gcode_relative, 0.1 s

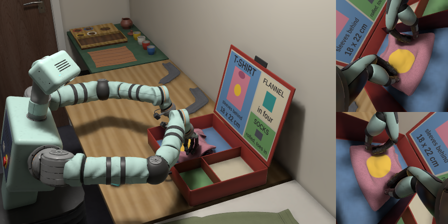R 656 -65 828, -13 -5 -99, 90 40 -14, 6, tips 12 31 105, 18 49 105, 3 49 106. L 656 54 830, -12 6 -99, -90 42 14, 4, tips 13 -32 105, 18 -48 105, 3 -49 106. Base. Camera 44 -1393 1882, 32 80 -51, 93 -38 -2

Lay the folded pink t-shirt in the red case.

T1 G91 G1 X-4.5 Y0.4 Z4.2 A0.3 B-1.1 C0.1 S5.1
T2 G91 G1 X-3.8 Y0.7 Z4.7 A-0.1 B-1.1 C0.0 S3.9
